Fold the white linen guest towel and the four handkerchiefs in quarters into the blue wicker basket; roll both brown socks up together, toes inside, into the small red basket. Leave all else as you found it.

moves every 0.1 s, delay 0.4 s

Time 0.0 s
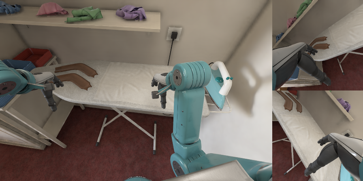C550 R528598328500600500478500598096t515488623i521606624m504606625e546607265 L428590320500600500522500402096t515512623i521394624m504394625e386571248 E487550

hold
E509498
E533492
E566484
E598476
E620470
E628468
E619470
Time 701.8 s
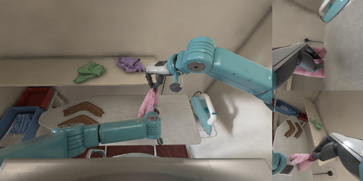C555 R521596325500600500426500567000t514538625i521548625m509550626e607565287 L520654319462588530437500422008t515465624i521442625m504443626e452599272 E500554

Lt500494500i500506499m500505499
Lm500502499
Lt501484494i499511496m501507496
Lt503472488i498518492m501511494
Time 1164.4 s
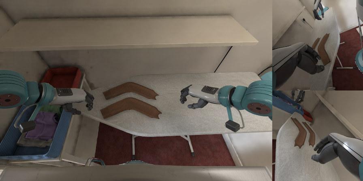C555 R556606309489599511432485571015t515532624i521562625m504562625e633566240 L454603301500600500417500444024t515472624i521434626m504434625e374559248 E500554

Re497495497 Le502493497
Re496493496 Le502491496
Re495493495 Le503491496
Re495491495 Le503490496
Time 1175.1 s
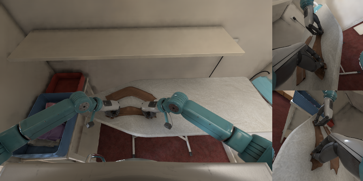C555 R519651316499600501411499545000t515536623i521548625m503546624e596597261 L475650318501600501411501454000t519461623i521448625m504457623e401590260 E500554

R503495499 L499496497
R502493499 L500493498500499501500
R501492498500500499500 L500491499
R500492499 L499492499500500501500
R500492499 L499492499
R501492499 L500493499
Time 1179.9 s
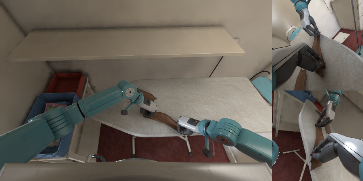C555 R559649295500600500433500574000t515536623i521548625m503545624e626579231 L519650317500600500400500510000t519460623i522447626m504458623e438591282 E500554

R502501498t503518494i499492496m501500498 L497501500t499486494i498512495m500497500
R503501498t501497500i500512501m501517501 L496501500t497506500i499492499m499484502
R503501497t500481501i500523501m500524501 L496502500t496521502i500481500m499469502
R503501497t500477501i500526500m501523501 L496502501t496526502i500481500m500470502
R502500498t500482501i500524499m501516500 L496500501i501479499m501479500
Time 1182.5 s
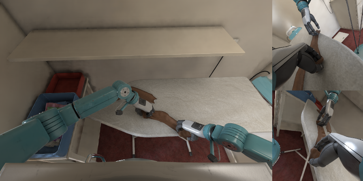C555 R563650291500600500433500574044t515517624i521576626m504575625e628575228 L514650317500600500400500510021t515467623i521432625m504431625e434592281 E500554

R494481507500497500500 L493481504500496500500t500515501i500493501m500492501
R488485514500495500500 L488485507500493500500i500494500
R480487523500494500500 L482487512500491500500
R474489530500494500500 L477489516500491499500
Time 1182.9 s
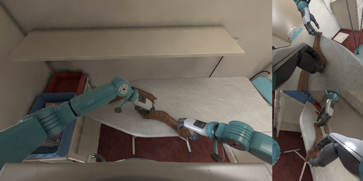C555 R563643291500600500433500574044t515517624i521576626m504576625e630572229 L513643317500600500400500509022t515468624i521431625m504432625e432590282 E500554

R470491535500494500500 L474492518500491500500
R468493537500495500500 L473494519500491500500
R469495536500495500500 L473495519500492500500
R470497534500494500500 L474497518500492500500
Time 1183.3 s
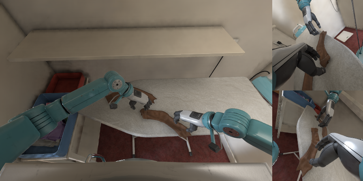C555 R557637299500600500428500569044t515517624i521576626m504576625e629574235 L507637321500600501400500499043t515482624i521425625m504424626e427589282 E500554

R472499532501494500500 L475499517500491500500
R474500530501494500500 L476501516500490500500
R476501529500494500500 L477502516500490500500
R475501529500494501500 L477502515500490500500
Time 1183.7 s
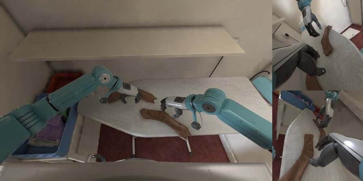C555 R543634315500600499422501563044t515517624i521576626m504576625e617586250 L496634329500600501401500486043t515482624i521424625m504424626e419586281 E500554

R475503529501494501500 L477503515500490500500
R476504529501494500500 L477504515500491500500
R478505526500495500500 L480506514500492500500
R481505522500496500500 L483505512500493500500
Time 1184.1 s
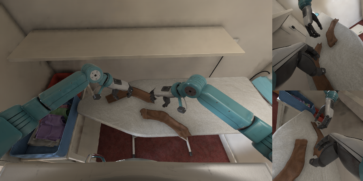C555 R533634326501600499417501556044t515517624i521576626m504576625e605590264 L486634336500600500404500473043t515482624i521424625m504424626e414585280 E500554

R486504516501497500500 L487505508500495500500
R491503510501498500500 L492503505500497500500
R496502504 L496501502501498501500
R499500501 L499500501
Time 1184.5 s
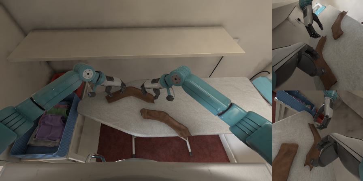C555 R522636340500600499412501548044t515517624i521576626m504576625e592590276 L476636343500600500409500459043t515482624i521424625m504424626e411584278 E500554

L501500500500500500500
hold
L500500500
R500502500 L500502500
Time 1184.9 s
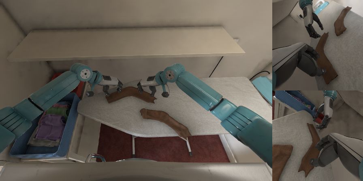C555 R518637344500600500411501545044t515517624i521576626m504576625e586589280 L473637345500600501411500455043t515482624i521424625m504424626e410584277 E500554

R500506500 L500506500
R500510499 L501510499
R501512499 L501511499
R501512499 L500511499
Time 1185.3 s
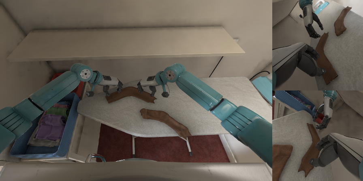C555 R518637344500600500411500545044t515517624i521576626m504576625e586589280 L473637345500600500411500455043t515482624i521424625m504424626e410584278 E500554

R501511499 L500511499500499500500
R500511500 L500512499
R500511500 L500512500
R500512499 L501511500
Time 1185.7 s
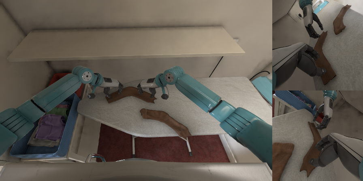C555 R519642343500600500411500545044t515517624i521576626m504576625e586590279 L473641345500600500411500455043t515482624i521424625m504424626e411586277 E500554

R500511499 L501511499
R501510499 L500510499
hold
R500502500
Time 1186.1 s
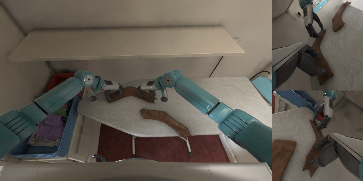C555 R519646343500600500411500545044t515517624i521576626m504576625e585591279 L473647344500600500411500454043t515482624i521424625m504424626e412587276 E500554

L500500500
hold
R500500500500499500500 L500501500
R500502500 L500502500
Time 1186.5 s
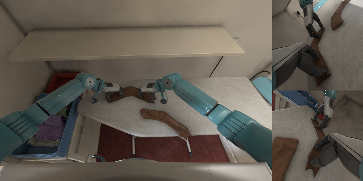C555 R519650343500600500411500545044t515517624i521576626m504576625e584592278 L473650344500600500411500454043t515482624i521424625m504424626e414588276 E500554

R500503500 L500503500
R500504500 L500504500
R500505500 L500505500
R500505500500500500500t500501500 L500505500499500500500m500499500
Ri501501500 Li500499500
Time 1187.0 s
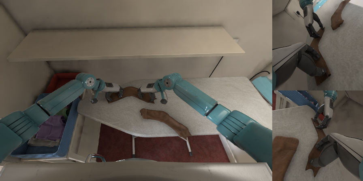C555 R519650343500600500410500545044t515517624i521576625m504576625e583592278 L473650344500600500411500454043t515482624i521424625m504424626e414588276 E500554

Ri501502500m500502501 Lt500499500
hold
Rt500502500 Li501498501
hold
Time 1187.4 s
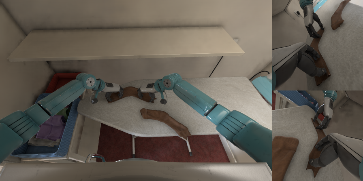C555 R519651343500600500411500545044t515516624i521575625m504575625e583592278 L473650345500600500411500454044t515483624i521425625m504424625e414588277 E500554

Rt501503500i500502500m501502501 Lt500498500
Rt500506500i500496500m500496500 Lt500494500i500504500m500504500
Rm500495500 Li500506500
Lm500504500
R501504499t500501500i500495500m500495500 L499505499t500494500i500506500m500504500
Rm500495500 Li500507500m500504501
Ri500495500m500495500 Lt500494499i500507499m500504500
Ri500495500m500495500 Lt500494499i500502499m500505500
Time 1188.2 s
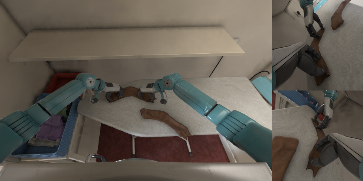C555 R519650343500600500411500545041t515517625i521573625m504573625e583592278 L473650345500600500411501454039t515481625i521427626m504427625e414588277 E500554

R501505500i500495500m500495500 Lt500494500m500506500
Ri500495500m500495500
Ri500495500m500494500 Lt500496500m500505500
R502505499i500494500m500494500 Lt500494499m500500499
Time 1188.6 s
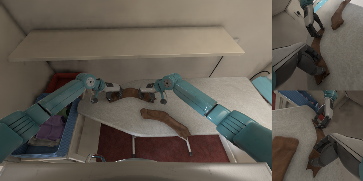C555 R519650343500600500410500545037t515517625i521569625m504568625e583592278 L473650345501600500411501454031t515478624i521432626m504431625e414588276 E500554

Ri500494500m500494500 Lt500493499
Ri500494500m500494500
Ri500493499m500493499 Lt501494499i500503500m500503500
Ri500493499m500498499 Lt502484495i499511497m500507498
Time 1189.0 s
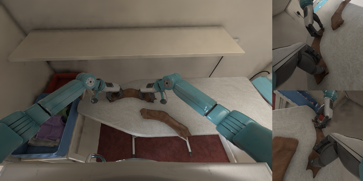C555 R518650343500600501410499545033t515516625i521564626m504564626e583592278 L474650345501600501411501454027t515475625i521431625m504434626e414588276 E500554

R503506499i500493499 Lt503473490i499518495m500510497
Ri500494500 L499504499t503473489i499519494m500511496
Rt500505500i500497500
Rt501516498i499492497m500495499 L498504499t502487494i500513495m500506498
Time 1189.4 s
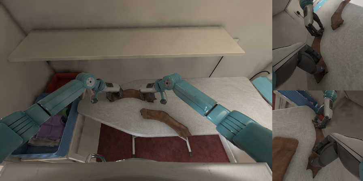C555 R518650343499600501410499545027t515516625i521557626m504558626e583592278 L473650345500600500411500454024t515471624i521431625m504434625e414588276 E500554

Rt502528494i498484493m500491497 Lt502486494i500514495
Rt503535489i497478489m500488495 L499505499i499515495m500506499
Rt503527490i498482491m501489496 L499505499t502485494
Rt503523491i498483492 Lt502484493i499516494m500507498
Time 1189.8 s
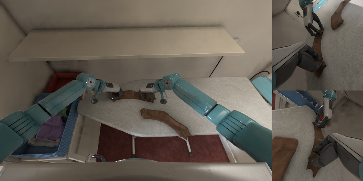C555 R518650343499600501410499545024t515517625i522554627m504559625e583592278 L474651344501600500411501454000t516455619i521440623m504442622e414589276 E500554

Rt503524490i497482491m501494498 Lt502483492i500517494
R501505500t503525490i497481491m500494498 Lm501507498
Rt503526490i497481490m500493498 Lt502483492
Rt503527489i497481490m500493498 Lt502482491i498518493m501507497
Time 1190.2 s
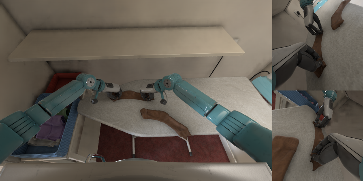C555 R519651343500600501411499545000t516534623i521547624m505548622e583592278 L474651345501600500411501454000t516454620i520440624m504444623e414589276 E500554

Rt503528489m500492497
Rt503529488 Lm500507497
Rm499492496 Lt502481491
R502506499
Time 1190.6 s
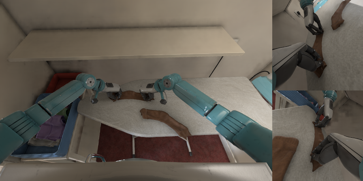C555 R518651343500600501410499545000t516533623i521546624m505546623e583592278 L473651345501600501411501454000t517455620i522441624m505445624e414589276 E500554

L498505499m500507497
Rm500492496 Li500518493m500508497
R502505499
Rt503529488 Lt502480490i499519492
Ri497480489m501493496
hold
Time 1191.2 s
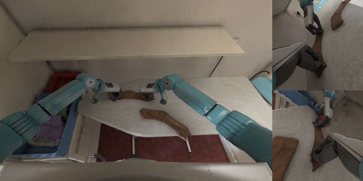C555 R518651343500600501410499545000t515534623i521547624m505545623e583592278 L474651345501600500411501454000t516455621i520440625m504445624e414589276 E500554

Rt503530487
hold
hold
R502506499
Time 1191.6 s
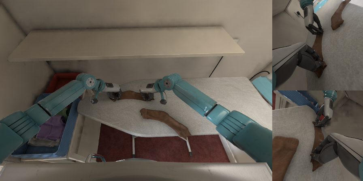C555 R518651343500600501410499545000t516534623i521547624m505544624e583592278 L474651344501600500411501454000t516455621i521441625m503447624e414589276 E500554

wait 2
R502503499 L498503500
R502500498 L498500499
R502495497 L499495498i500520492
R501490497 L499490497m501507496
R500485497 L500485497
R500483497 L500483497t501479490
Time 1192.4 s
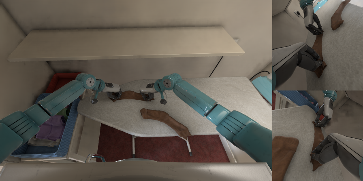C555 R518650343500600500410500545000t516534623i521547624m507545624e583592278 L473650344501600500411501454000t516454621i520440625m503447624e414589276 E500554

R501483497 L500483497500500501500m501507497
R500483497499501500500 L500483497
R500485497 L500485497i495519492
R500487497 L500487498t501479489m501508496
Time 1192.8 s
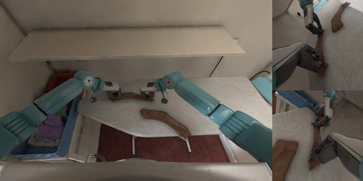C555 R519646342500600500410500545000t516534623i521547624m507545624e585592277 L473646343500600500411500454000t517454621i525442625m503447624e412588276 E500554

R500490498 L500490499
R500494499 L500493499i497521491
R500497499 L500496499
hold
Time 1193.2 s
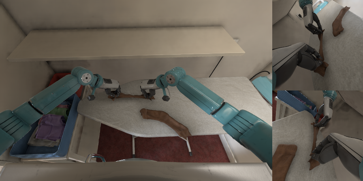C555 R519639340500600500411500545000t516534623i521547624m507545624e588590278 L473639341499600500411499454000t517454621i523441625m504447624e409586275 E500554

hold
hold
R503498499 L502499499
R505496497 L505497498500501500500
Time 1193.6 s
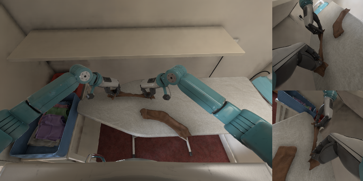C555 R519636340500600500411500545000t516534623i521547624m507545624e589590278 L474636341499600500411499454000t516454621i521440626m504447624e408585276 E500554

R508494494500501499500 L509494496500503500500
R512492492500502499500 L511492495500504500500
R514490491500503500500 L513491494500504500500
R515491490500503500500 L515491493500504500500
R516492489500502500500 L517492493499505500500
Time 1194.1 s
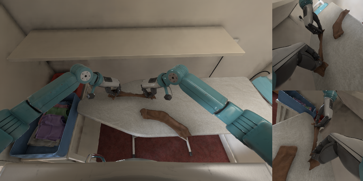C555 R520635339500600500411500545000t516534623i521547624m507545624e590590277 L475635341499600500411499455000t516454621i520440626m504447624e408585276 E500554

R517494488500502500500 L518494494499505500500
R518497488500503500500 L518497495500506500500
R518500488499504500500 L519499495500506500500
R519501488499504500500 L521500495500506500500
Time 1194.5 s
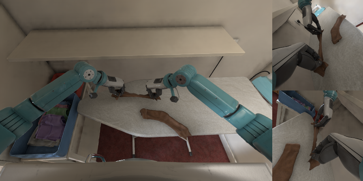C555 R526631335501600500413500549000t516534623i521547624m507545624e596589274 L481631338499600500408500461000t516454621i520440626m504447624e410585277 E500554

R521501488500504500500 L523501496500507500500m501508496
R522501488500504500500 L524501496500507500500
R523501488500505500500 L526500496500507500500
R523501487500505500500 L526501497500507500500
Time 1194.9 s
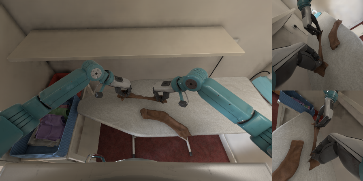C555 R534630329500600500415500553000t516534623i521547624m507545624e604588268 L489630335499600499405499469000t516454621i520440626m504447624e415585280 E500554

R523501487500504500500 L526501497500506499500
R522502487499504500500 L526501497500506499500
R522502488499504500500 L525501497501507500500
R521502487500504500500 L524502497501507500500
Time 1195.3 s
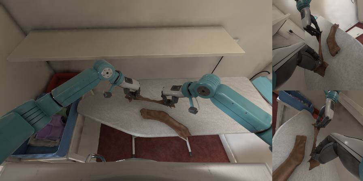C555 R544630324500600500419500559000t516534623i521547624m507545624e612586260 L500630334499600500402499480000t517454621i520440626m504447624e422585284 E500554

R519502487500504500500 L522503497500507500500
R517503487500504500500 L520502496500506500500
R515503488500505500500 L517502496500506500500
R513503488499505499500 L514503496500507500500
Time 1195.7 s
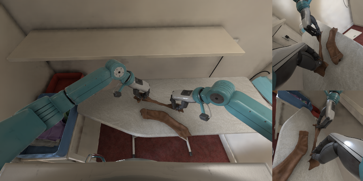C555 R553631318500600500423500564000t516534623i521547624m507545624e620582252 L512631332500600500401500490000t517454621i520440626m504447624e432585287 E500554

R510503488500504499500 L511503495500507500500
R506505488500504500500 L507504495500506500500
R503506489500503500500 L503506495500505500500
R500511490500502500500 L500511493500503500500
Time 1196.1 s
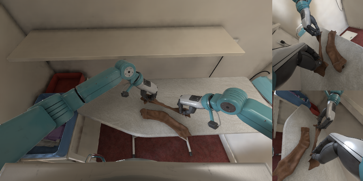C555 R560632313500600500428500569000t516534623i521547624m507545624e626577245 L520632331500600500400500500000t517454621i520440626m504447624e440584289 E500554

R498517489500502500500 L498516492500502500500
R496520488 L497518490
R496518488 L496517489
R496516486 L495515486
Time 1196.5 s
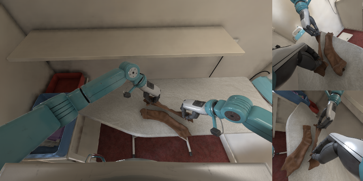C555 R563634308501600500431500573000t516534623i521547624m507545624e629574240 L523634328500600500400500508000t517454621i520440626m504447624e444584289 E500554

R495515485 L495512485
R496512485 L495511486
R498510487 L497509488
R499508491 L498507491
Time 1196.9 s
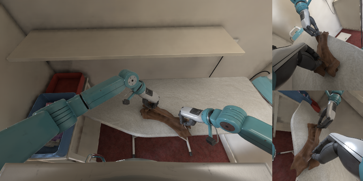C555 R561642303500600500432500574000t516534623i521547624m507545624e627577236 L521642324500600500400500509000t517454621i520440626m504447624e442587286 E500554

R499506494 L499504494
R500503496 L499502497
hold
hold
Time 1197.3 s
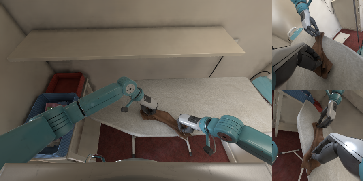C555 R560647297500600500432500574000t516534623i521547624m507545624e626579232 L520646318500600500400500509000t517454621i520440626m504447624e439591282 E500554

hold
hold
hold
hold
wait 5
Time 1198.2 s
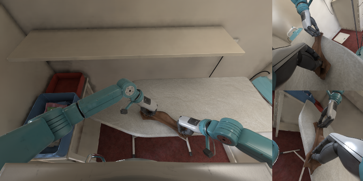C555 R560648295500600500432500574000t516534623i521547624m507545624e626579230 L519647317500600500400500509000t517454621i520440626m504447624e438592281 E500554

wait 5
R501501499t503529488 L498501500
R502501498t502521492i498490495m498498498 L497501500t501488494i500514494m500502498
R502501498t500501499i500512502m498514502 L497501500t499509501i501498499m500488501
R502501498t500486501i501527502m500528502 L497500500t498526503i501486500m500484501
R502501497t501481501i503525501m499527502 L496500500t498530503i500483500m500479501
R502500497i501518499m499516499 L497500499i500485500m500485501
R501500498t500492500i500509498m499508499 L497501499t500510500i500494499
R501501498i500504499 L497501499i500499500m500497500
